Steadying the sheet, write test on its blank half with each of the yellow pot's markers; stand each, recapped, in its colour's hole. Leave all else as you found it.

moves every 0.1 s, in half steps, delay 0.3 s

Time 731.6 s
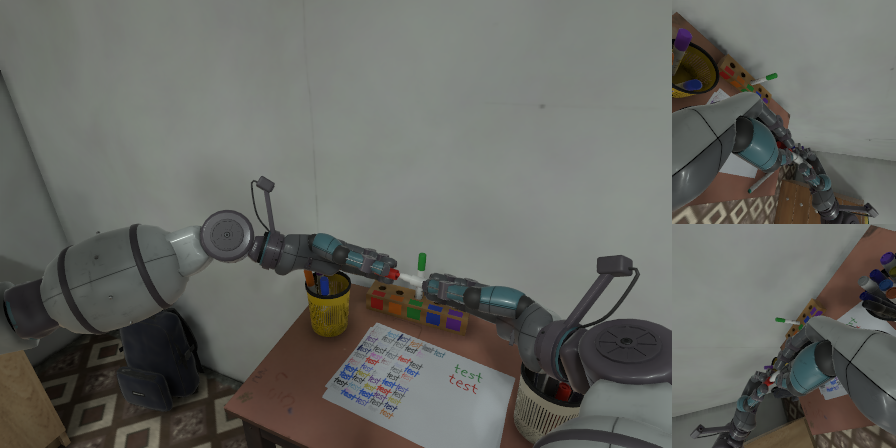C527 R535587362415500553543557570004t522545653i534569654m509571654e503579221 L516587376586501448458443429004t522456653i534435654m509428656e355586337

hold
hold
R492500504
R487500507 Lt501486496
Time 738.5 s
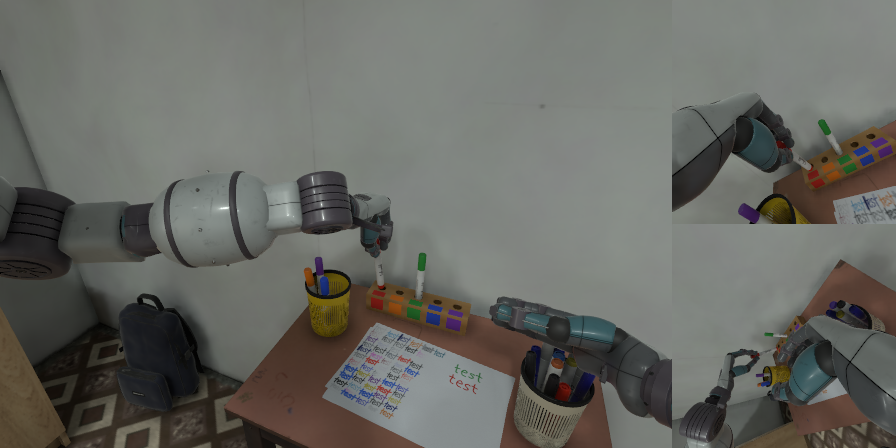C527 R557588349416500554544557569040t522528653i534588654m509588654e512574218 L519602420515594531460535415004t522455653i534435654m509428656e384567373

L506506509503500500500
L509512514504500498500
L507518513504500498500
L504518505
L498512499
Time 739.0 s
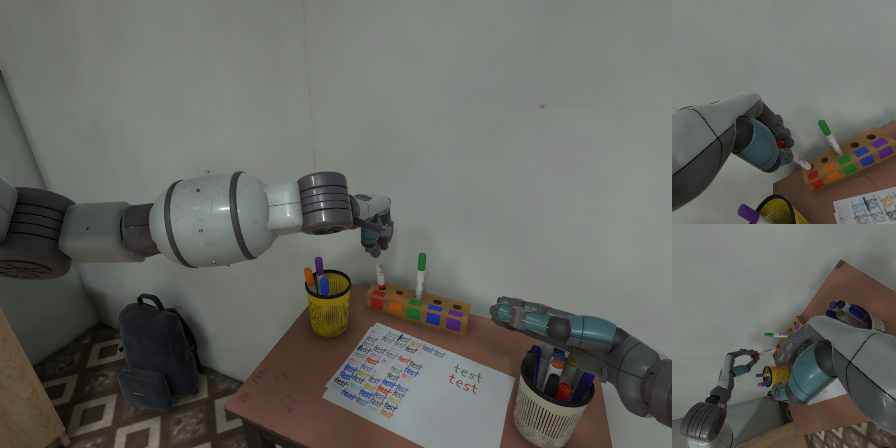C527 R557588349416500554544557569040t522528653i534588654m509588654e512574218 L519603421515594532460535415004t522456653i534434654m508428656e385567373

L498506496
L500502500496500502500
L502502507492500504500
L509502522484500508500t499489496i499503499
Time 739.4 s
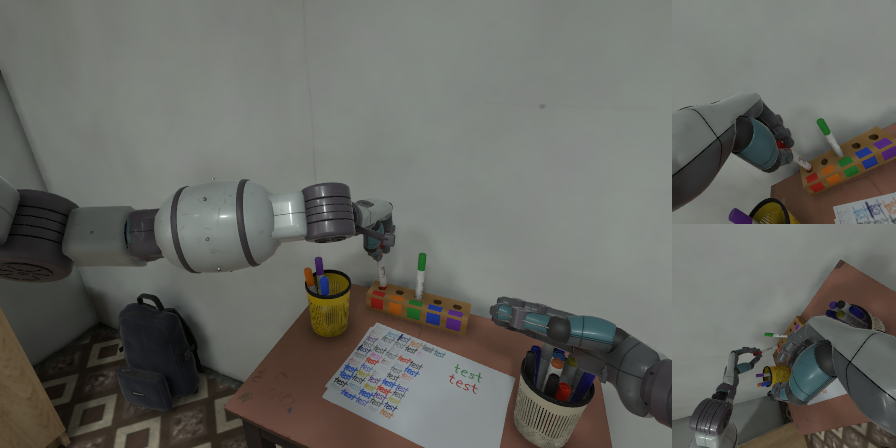C527 R557588349416500554544557569040t522528653i534588654m509588654e512574218 L520606422516593534460537416004t522456653i534434654m508428656e385567372

L514502528480500510500
L511498521485500506500
Lt499487496i499504499
L500500500t499489497i499503499
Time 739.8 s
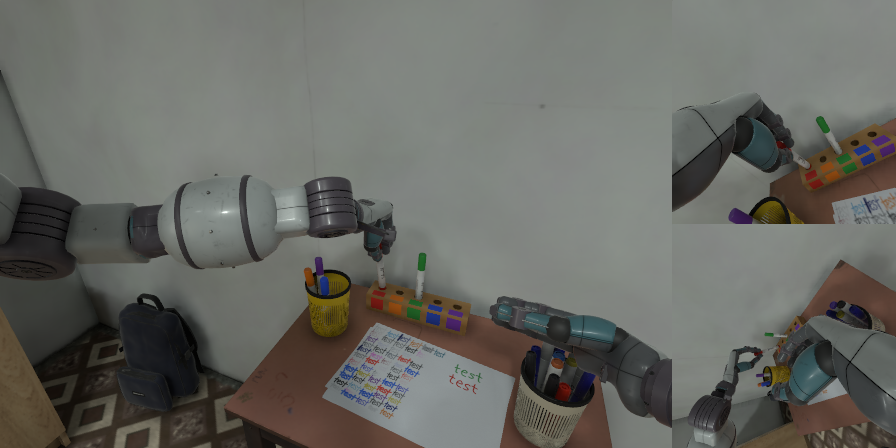C527 R557588349416500554544557569040t522528653i534588654m509588654e512574218 L521607424513595528459531414004t522456653i534435654m508428655e387566373

hold
hold
L500502503499500502500
L508506516488500506500
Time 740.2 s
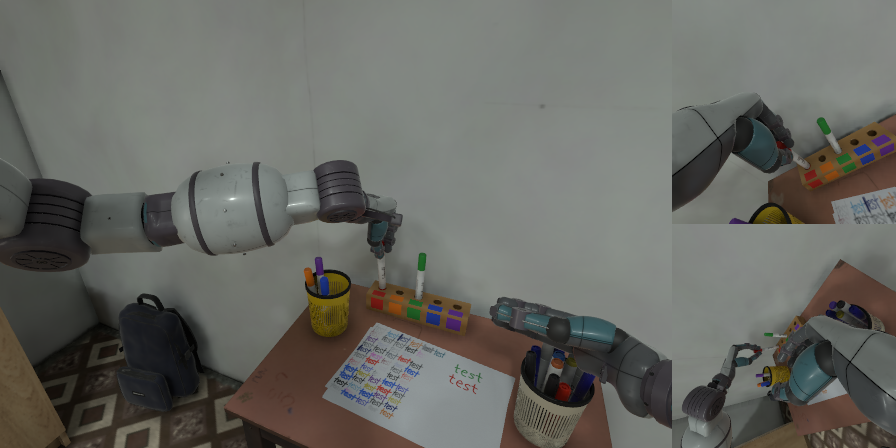C527 R557588349416500554544557569040t522528653i534588654m509588654e512574218 L522607426510597521458524412004t522456653i534435654m508428655e390564374

L515510529480500510500e535474519
L515516529480500510500e537474518
L510526523485500506500t499487496i499503499m500509496e528484509
L505528514489500504500t499485496i499504499m500510496
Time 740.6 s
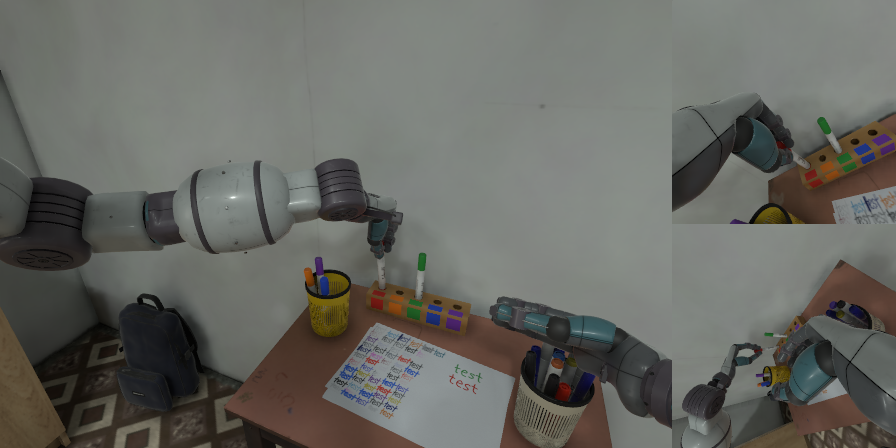C527 R557588349416500554544557569040t522528653i534588654m509588654e512574218 L522607427509598518458520412004t522456653i534435654m508428655e392563375

L502520507t500485495
L500512503t499487496
L500506500500500500500t499490497i499503499m499509496
hold
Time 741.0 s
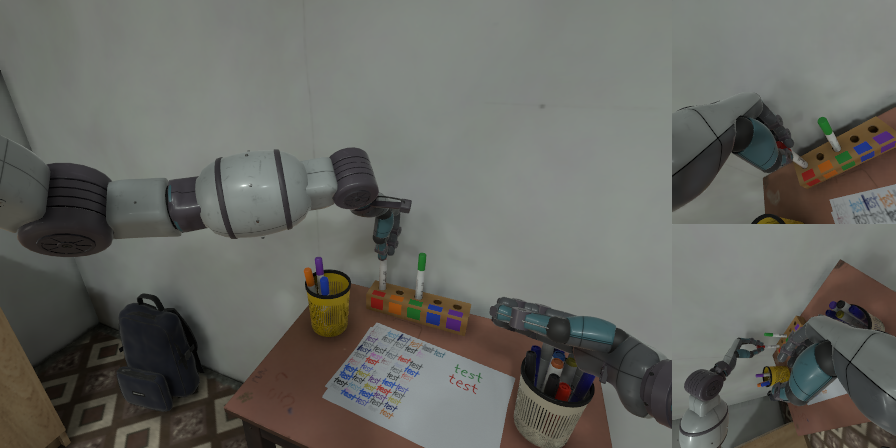C527 R557588349416500554544557569040t522528653i534588654m509588654e512574218 L525612432503600506457507410004t522456653i534435654m509428655e399559378

hold
L499500502m500509496
Lt499492497i500502499m500507497
Lt500497499i500501500m500502499
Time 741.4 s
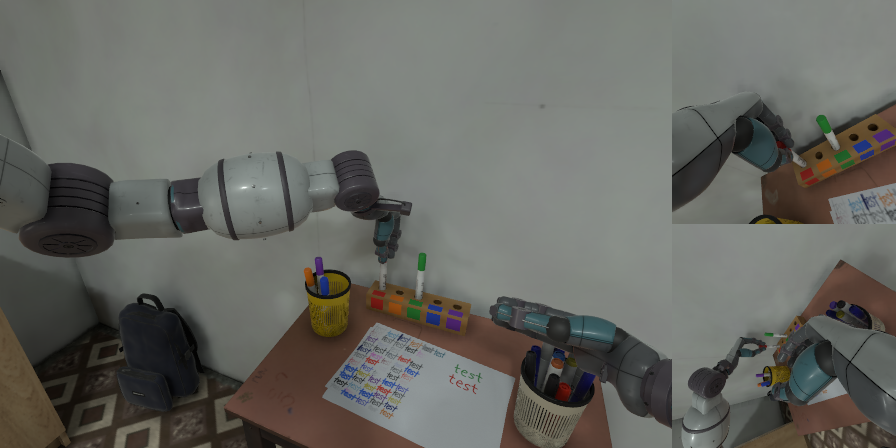C527 R557588349416500554544557569040t522528653i534588654m509588654e512574218 L525614432503600506457507410004t522456653i534435655m508428656e399559377

Lt500501500i500499500m499500500
Lm500499500
Li500499500m500499500
Lt500501500i500498500m500499500
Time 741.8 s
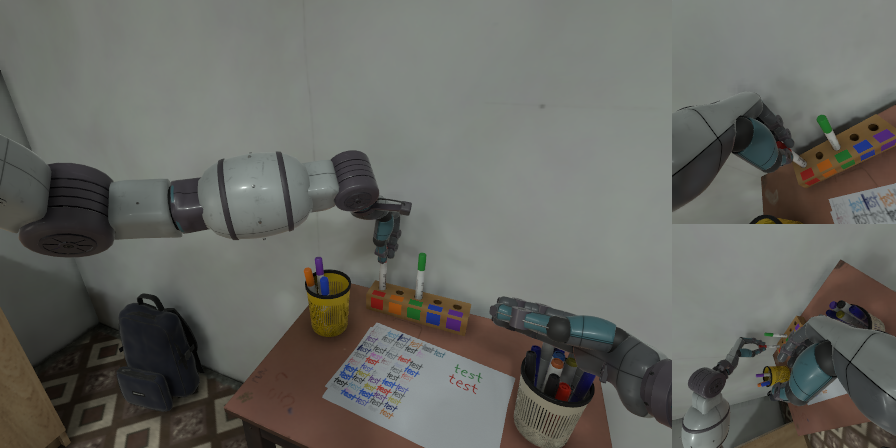C527 R557588349416500554544557569040t522528653i534588654m509588654e512574218 L525614432503600506457507410005t522456653i534434655m509428656e399559377

Lt500503500i500496500m500497500
Lt500507500i500489501m500494499
Lt500508499i500486499m501491498
Lt500509500i500487500m501492499
Lt500505500m501496500
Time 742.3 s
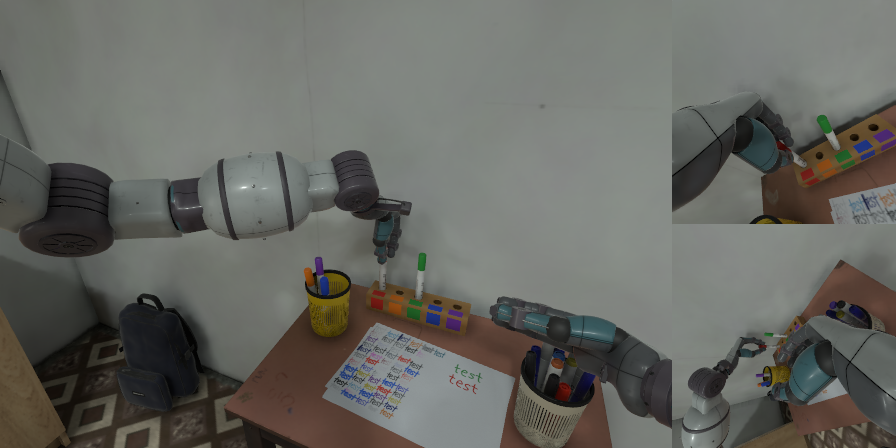C527 R557588349416500554544557569040t522528653i534588654m509588654e512574218 L525614432503600506457507410011t522459654i534431655m508425656e399559377

Lt500502500i500497500m500499500
hold
L502500501
hold
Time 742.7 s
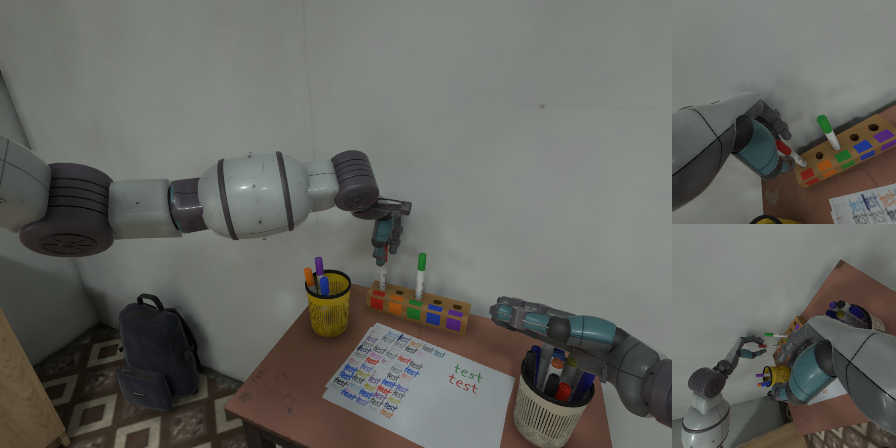C527 R557588349416500554544557569040t522528653i534588654m509588654e512574218 L525614432503600506457507410030t522467653i534417655m509416655e399559377

hold
L499500502
L499496502
L499488502
L499472502
L498458499
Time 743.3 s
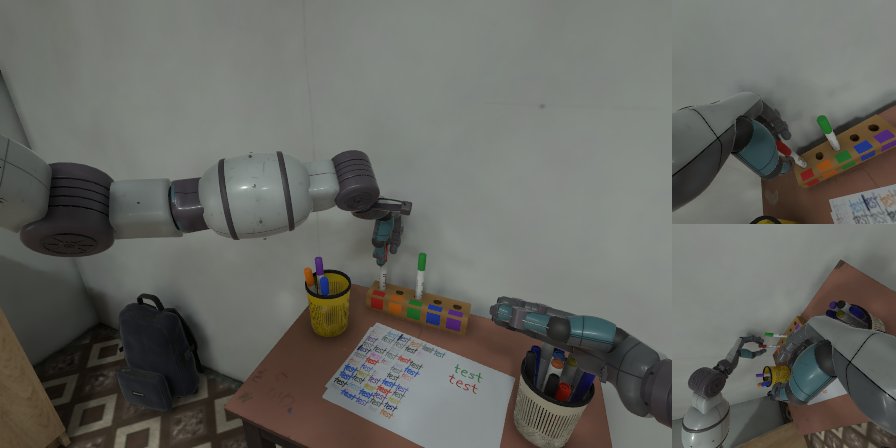C527 R557588349416500554544557569040t522528653i534588654m509588654e512574218 L525614433503600506457507410030t522467653i534417654m509417654e399559377

L488448489
L475444476502500501500
L457454457503502502500e453506509
L442464441504502501500e438512505
